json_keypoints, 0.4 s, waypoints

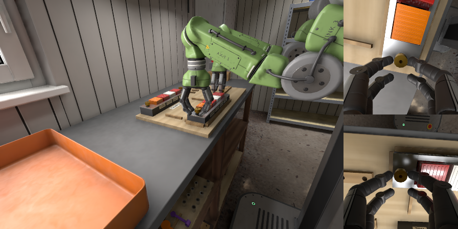R 403 -144 929, 0 1 -100, -8 100 1, 26, tips 19 -21 147, 18 21 147, -18 21 146, -18 -21 147. L 384 163 928, 0 0 -100, -98 -19 0, 26, tips 18 21 147, 18 -21 147, -18 -21 146, -18 21 146. Base. Camera 156 652 1152, 52 -75 -40, -83 -55 -6
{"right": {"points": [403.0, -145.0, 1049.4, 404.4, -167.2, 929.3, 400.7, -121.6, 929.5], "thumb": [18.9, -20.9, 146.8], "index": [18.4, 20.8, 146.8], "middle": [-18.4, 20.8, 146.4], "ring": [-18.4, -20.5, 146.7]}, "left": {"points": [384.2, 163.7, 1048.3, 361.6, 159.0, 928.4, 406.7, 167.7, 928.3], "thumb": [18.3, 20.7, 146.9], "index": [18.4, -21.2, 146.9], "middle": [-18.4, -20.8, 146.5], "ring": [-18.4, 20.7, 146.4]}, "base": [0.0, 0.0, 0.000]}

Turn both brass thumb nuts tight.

{"right": {"points": [403.2, -146.0, 1049.1, 402.4, -158.2, 929.1, 402.7, -132.5, 929.2], "thumb": [18.9, -11.4, 144.4], "index": [18.4, 9.1, 143.3], "middle": [-18.4, 10.2, 143.5], "ring": [-18.4, -8.8, 143.7]}, "left": {"points": [386.0, 163.7, 1048.2, 372.8, 162.0, 928.2, 398.7, 164.6, 928.1], "thumb": [18.3, 11.3, 144.5], "index": [18.4, -9.8, 143.4], "middle": [-18.4, -10.2, 143.5], "ring": [-18.4, 10.7, 143.3]}, "base": [0.0, 0.1, 0.000]}
